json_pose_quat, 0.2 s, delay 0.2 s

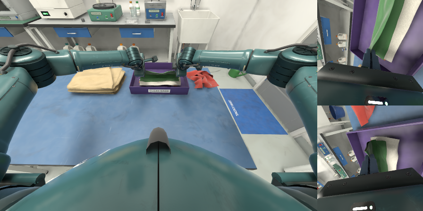R 674 -113 98, 67 5 -74, -74 -1 -67, 3. L 674 91 99, 67 -6 -74, -74 0 -68, 3. Base. Head 0 52. Camera 104 0 471, 62 0 -78, 0 -100 0
{"right": {"position": [0.674, -0.113, 0.098], "rotation": [0.270, -0.670, 0.649, -0.241], "gripper": 0.003}, "left": {"position": [0.674, 0.091, 0.099], "rotation": [0.235, -0.651, 0.666, -0.278], "gripper": 0.003}, "base": [0.000, 0.000, 0.000], "head": [-0.001, 0.899]}

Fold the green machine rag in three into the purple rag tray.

{"right": {"position": [0.656, -0.113, 0.079], "rotation": [0.261, -0.673, 0.652, -0.232], "gripper": 0.004}, "left": {"position": [0.655, 0.091, 0.079], "rotation": [0.226, -0.655, 0.669, -0.269], "gripper": 0.004}, "head": [-0.004, 0.899]}
